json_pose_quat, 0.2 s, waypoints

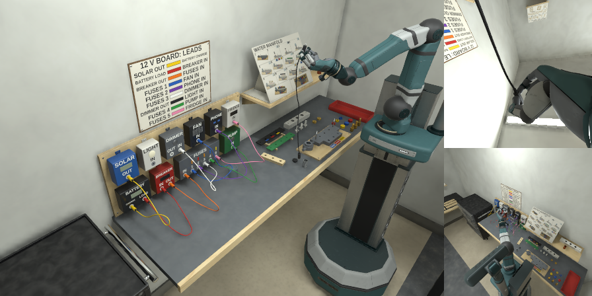R 428 -323 1551, 13 -77 62, 99 17 1, 3, tips 18 34 106, 18 58 107, 6 46 62. Base. Camera 1566 305 1951, -60 -56 -57, -68 73 0
{"arm": {"position": [0.428, -0.323, 1.551], "rotation": [0.688, 0.284, 0.331, -0.580], "gripper": 0.003, "thumb": [0.018, 0.034, 0.106], "index": [0.018, 0.058, 0.107], "middle": [0.006, 0.046, 0.062]}, "base": [0.000, 0.000, 0.000]}

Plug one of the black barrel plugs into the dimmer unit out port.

{"arm": {"position": [0.431, -0.323, 1.550], "rotation": [0.688, 0.283, 0.331, -0.580], "gripper": 0.000, "thumb": [0.019, 0.041, 0.103], "index": [0.019, 0.052, 0.104], "middle": [0.007, 0.045, 0.063]}, "base": [0.026, 0.000, 0.003]}
